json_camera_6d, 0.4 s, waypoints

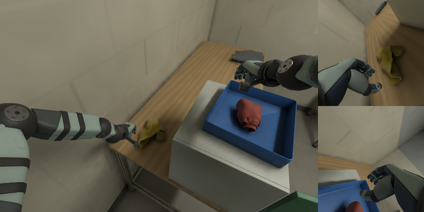R 270 -78 503, 1 43 90, 0 -90 43, 33, tips 12 16 104, 17 62 105, 3 62 105, -11 63 102. L -135 151 757, 2 66 75, -21 74 -64, 30, tips 13 -18 104, 18 -60 105, 4 -61 105, -10 -61 102. Base. Head 0 43. Camera 766, 0 -73 -69
{"right": {"position": [0.270, -0.078, 0.503], "rotation": [-1.000, -0.001, 0.008, 0.005, -0.903, 0.429], "gripper": 0.033, "thumb": [0.012, 0.016, 0.104], "index": [0.017, 0.062, 0.105], "middle": [0.003, 0.062, 0.105], "ring": [-0.011, 0.063, 0.102]}, "left": {"position": [-0.135, 0.151, 0.757], "rotation": [0.977, 0.146, -0.157, -0.213, 0.739, -0.639], "gripper": 0.030, "thumb": [0.013, -0.018, 0.104], "index": [0.018, -0.060, 0.105], "middle": [0.004, -0.061, 0.105], "ring": [-0.010, -0.061, 0.102]}, "base": [0.000, 0.000, 0.000], "head": [0.001, 0.752]}

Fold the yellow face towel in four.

{"right": {"position": [0.269, -0.078, 0.503], "rotation": [-1.000, -0.002, 0.008, 0.005, -0.903, 0.429], "gripper": 0.033, "thumb": [0.012, 0.016, 0.104], "index": [0.017, 0.062, 0.105], "middle": [0.003, 0.063, 0.105], "ring": [-0.011, 0.063, 0.102]}, "left": {"position": [-0.137, 0.193, 0.798], "rotation": [0.954, 0.207, -0.216, -0.299, 0.702, -0.647], "gripper": 0.027, "thumb": [0.013, -0.020, 0.104], "index": [0.018, -0.060, 0.105], "middle": [0.004, -0.060, 0.105], "ring": [-0.010, -0.061, 0.102]}, "base": [0.000, 0.000, 0.000], "head": [0.001, 0.752]}
